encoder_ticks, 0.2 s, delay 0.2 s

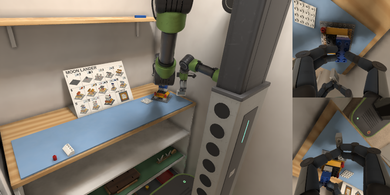R joints -7 -23 123 -30 -73 -129, 363 -238 102, 0 0 -100, -75 66 0, 0, tips 0 -10 129, 12 7 130, -12 7 131. L joints -42 21 76 17 -58 153, 500 -190 109, 2 -2 -100, 43 -90 3, 15, tips 0 16 129, 12 -16 130, -12 -16 130. Torso joints 725. Base. Camera -396 727 626, 69 -58 -44, -63 -77 3
1965,1784,3442,1704,1218,580,0,0,-10,129,12,7,130,-12,7,131,1572,2285,2908,2241,1388,3788,15,0,16,129,12,-16,130,-12,-16,130,725,0,0,2048

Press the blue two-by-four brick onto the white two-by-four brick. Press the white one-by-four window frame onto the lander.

1965,1787,3441,1705,1216,579,0,0,-5,126,12,5,129,-12,4,129,1573,2286,2880,2244,1407,3780,0,0,11,126,12,-12,129,-12,-12,128,725,0,0,2048
